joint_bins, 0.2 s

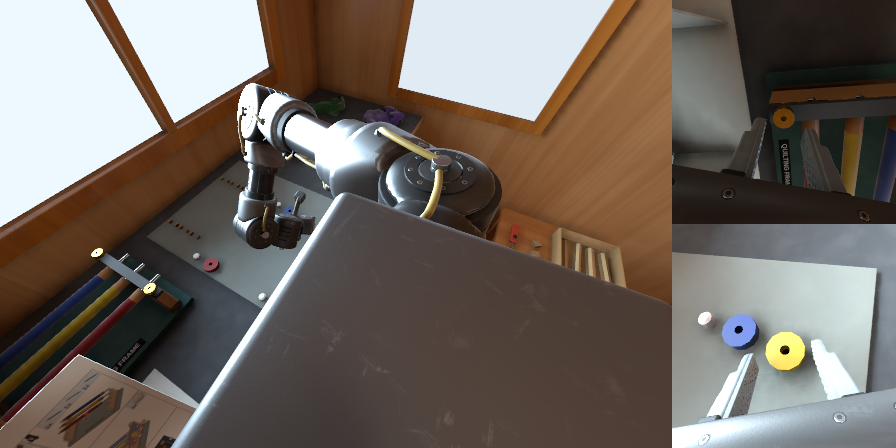R joints 82 30 -147 109 -81 -45 78, 409 -485 42, 26 -66 -71, -93 -37 0, 55. L joints 102 20 -126 80 -61 16 -140, 601 236 171, 0 0 -100, 94 -34 0, 37. Torso joints 866. Base. Head -64 53. Camera 83 -67 704, 26 -55 -80, -90 -44 0

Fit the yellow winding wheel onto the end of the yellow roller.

125 132 128 118 139 125 113 128 128 128 128 128 128 128 128 86 128 128 128 128 128 128
